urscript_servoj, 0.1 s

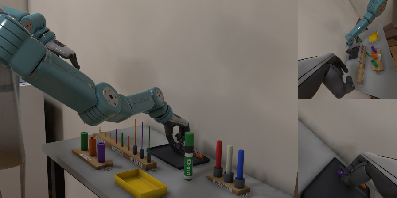R joints 55 2 -46 46 7 -50 42, 667 -93 801, 9 0 -100, 100 -1 9, 0, tips 15 36 124, 16 56 126, 7 44 75. L joints 116 75 -119 131 79 -37 12, 413 217 1009, 7 -8 -99, -67 74 -10, 5, tips 18 -32 106, 18 -61 108, 6 -44 75. Torso joints 324. Base. Camera -284 -1341 1384, 54 80 -26, 83 -55 1
servoj([0.9567, 0.0350, -0.8069, 0.8090, 0.1290, -0.8688, 0.7281]) # right
rq_move(255) # right
set_thumb([0.015, 0.036, 0.124]) # right
set_index([0.016, 0.056, 0.126]) # right
set_middle([0.007, 0.044, 0.075]) # right
servoj([2.0259, 1.3163, -2.0696, 2.2900, 1.3863, -0.6473, 0.2015]) # left
rq_move(242) # left
set_thumb([0.018, -0.032, 0.106]) # left
set_index([0.018, -0.061, 0.108]) # left
set_middle([0.006, -0.044, 0.075]) # left
set_torso([0.324])
set_base([0.000, 0.000, 0.0000])

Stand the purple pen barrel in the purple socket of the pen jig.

servoj([0.9647, 0.0249, -0.8067, 0.7875, 0.1289, -0.8606, 0.7273]) # right
set_thumb([0.015, 0.038, 0.124]) # right
set_index([0.016, 0.053, 0.125]) # right
set_middle([0.007, 0.044, 0.074]) # right
servoj([2.0256, 1.3160, -2.0698, 2.2891, 1.3872, -0.6468, 0.2006]) # left
rq_move(240) # left
set_thumb([0.018, -0.032, 0.107]) # left
set_middle([0.006, -0.044, 0.074]) # left
set_base([0.000, 0.000, 0.0002])
